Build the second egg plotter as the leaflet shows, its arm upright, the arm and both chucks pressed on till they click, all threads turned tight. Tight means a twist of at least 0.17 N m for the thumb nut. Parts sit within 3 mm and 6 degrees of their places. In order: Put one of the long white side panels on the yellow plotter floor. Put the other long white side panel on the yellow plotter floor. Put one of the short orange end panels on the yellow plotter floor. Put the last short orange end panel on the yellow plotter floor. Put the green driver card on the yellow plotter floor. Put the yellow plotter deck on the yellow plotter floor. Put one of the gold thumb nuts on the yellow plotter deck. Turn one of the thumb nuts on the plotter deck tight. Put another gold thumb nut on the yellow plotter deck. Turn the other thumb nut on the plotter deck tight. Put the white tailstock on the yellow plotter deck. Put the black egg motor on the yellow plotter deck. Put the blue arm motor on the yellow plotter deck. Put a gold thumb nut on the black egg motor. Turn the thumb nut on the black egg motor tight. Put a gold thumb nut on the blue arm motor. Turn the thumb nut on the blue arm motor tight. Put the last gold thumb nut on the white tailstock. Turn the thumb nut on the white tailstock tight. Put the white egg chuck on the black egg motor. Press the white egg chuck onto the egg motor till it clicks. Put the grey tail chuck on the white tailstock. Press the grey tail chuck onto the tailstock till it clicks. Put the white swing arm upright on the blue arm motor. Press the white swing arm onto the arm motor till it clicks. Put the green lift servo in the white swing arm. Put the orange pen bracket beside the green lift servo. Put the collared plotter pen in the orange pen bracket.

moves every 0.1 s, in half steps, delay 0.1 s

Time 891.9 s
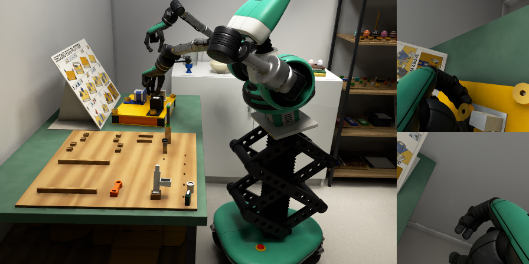C523 R452586705500600500401500517026t515526624i524568625m507567625r490540566l478539559e532581747 L458619633486599490560501420017t515469624i523437625m506437624r490459563l479461557e524552549

L501498502498540501500l500500498e478566471
L501498502498574501500r500500497l500500498e464626458
L502500499500598500500r500499497l500500498e459656474
L501500497502608499500
L501500497501616497500t500486496i500503499m500505498r500499498l500499498
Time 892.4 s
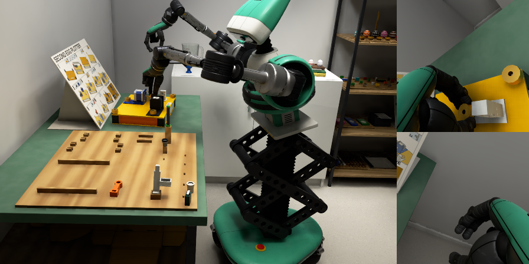C523 R452586705500600500401500517026t515526624i524568625m507567625r490540566l478539559e533581747 L458618633482598496522500402017t516470624i523438624m506438625r490459559l479460553e518572543

L499500498499620498500
L501500502502572499500t500493499i500502500m500503499l500500499
L502500504502484499500t499500500i500501500m500501500r500500501l500501501
L502498504500416500500t499500500i499499500m500499500e523476433
L502498504501394502500t499501499i499498500m500498500e531450430
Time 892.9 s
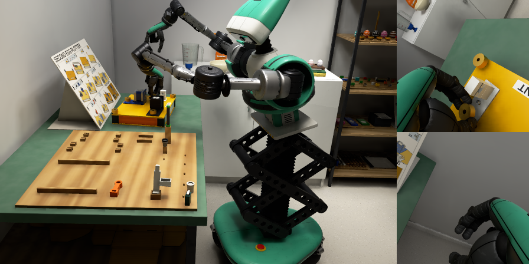C523 R451586706500600500401500517026t515526624i524568625m507567625r490540566l478539559e532581747 L458618633484599507462500408018t516471625i524438625m506438625r490459557l478460552e513584552

L500498504501396502500i499498500m500498500e531426452
L500500504503400501500
L500500504503404501500t500499500i501499500m500500501r500501505l501500504e521414505
L499500503503428501500i501498500m500501500r500501508l501501507
L501498502500464500500t501494499i501501500m500503499r500501506l501500505
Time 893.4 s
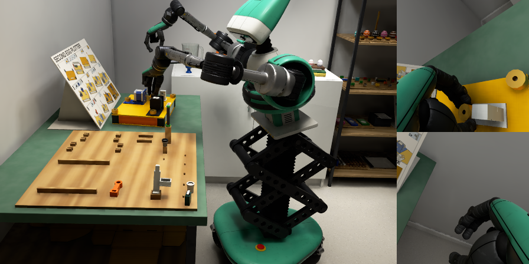C523 R452586706500600500401500517026t515526624i524568625m507567625r490540566l478539559e533580747 L458619633485599492547500412022t515473624i523436625m506435625r490459559l478461553e519567543

L500500500t501487497i500504499m500505498r500499500l500499500
Lt502484495i499507498m500506497r500500497l501500497
L500498500501502502500t501487497i499505499l501500497
L500498500501504502500t501486496m500506498r500500497l500500498
L500498500500530500500t501487496l500500498
